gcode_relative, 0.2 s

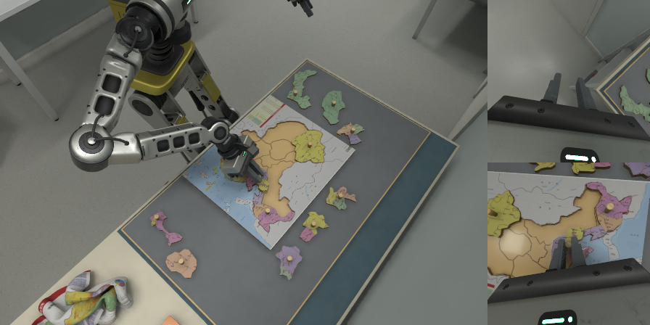R 431 -315 48, 59 1 -80, 3 -100 1, 12. L 379 360 124, 55 18 -82, 31 -95 0, 30. Base. Camera 564 -756 917, -19 47 -86, 93 36 -1

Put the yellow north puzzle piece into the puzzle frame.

T1 G91 G1 X0.0 Y-0.1 Z-2.5 A0.0 B0.0 C0.0 S0.0
